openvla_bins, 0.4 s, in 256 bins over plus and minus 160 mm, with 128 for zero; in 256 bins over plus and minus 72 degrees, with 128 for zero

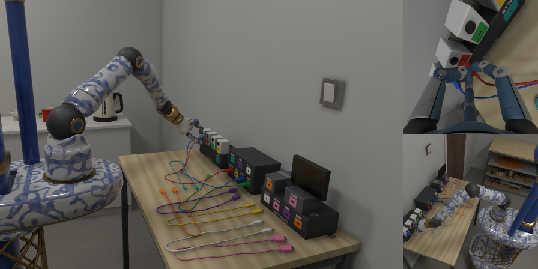R -6 28 1572, 66 61 45, -66 75 -5, 4, tips 0 -5 142, 13 3 145, -12 2 145. Base. Camera 547, 4 -96 -27

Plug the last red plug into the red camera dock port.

137 128 132 128 128 128 0 128 128 128 128 128 128 128 128 128 128 128 128
